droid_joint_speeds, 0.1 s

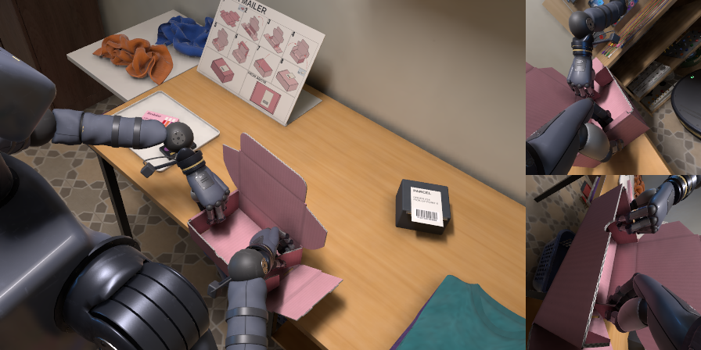R joints -3 24 -28 116 -2 -55 -24, 468 -167 822, 47 -40 -79, 63 78 -2, 0, tips 15 37 124, 21 49 124, 3 49 125, -13 50 121, -28 49 109. L joints 50 31 -75 83 97 -57 -71, 464 36 821, 2 -11 -99, 26 96 -10, 4, tips 15 -29 125, 21 -48 122, 5 -49 118, -11 -44 56, -22 -42 51. Torso joints 752. Base. Camera -72 -449 1752, 58 37 -73, 57 -82 4

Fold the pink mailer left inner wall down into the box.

[-0.01, 0.00, 0.00, 0.01, -0.01, 0.00, 0.00, 1.00, 0.000, 0.000, 0.000, 0.000, 0.000, 0.000, 0.000, 0.000, 0.000, 0.000, 0.000, 0.000, 0.000, 0.000, 0.000, 0.01, 0.05, 0.05, 0.11, 0.04, -0.02, 0.06, 1.00, 0.000, 0.000, 0.000, 0.000, 0.000, 0.000, 0.000, 0.000, 0.000, 0.000, 0.000, 0.000, 0.000, 0.000, 0.000, 0.002, -0.001, 0.000, -0.01]
